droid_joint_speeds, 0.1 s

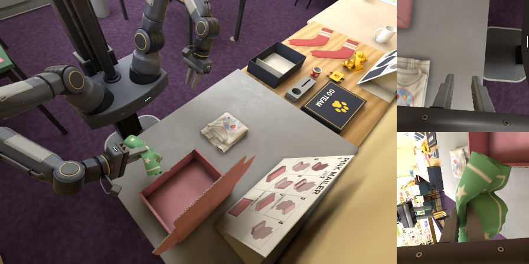R joints 52 49 60 88 1 63 -3, 497 -155 212, 1 88 -48, 0 -48 -88, 11. L joints 13 7 13 114 0 59 -90, 367 180 212, 0 -37 -93, -100 0 0, 26. Torso joints 503. Base. Camera 855 -252 832, -39 39 -83, 69 73 2

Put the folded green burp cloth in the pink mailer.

[0.02, -0.01, 0.01, 0.02, 0.01, -0.01, -0.01, 0.95, 0.00, -0.02, 0.00, 0.02, 0.00, 0.00, 0.00, 0.77, 0.000, 0.202, 0.005, 0.00]
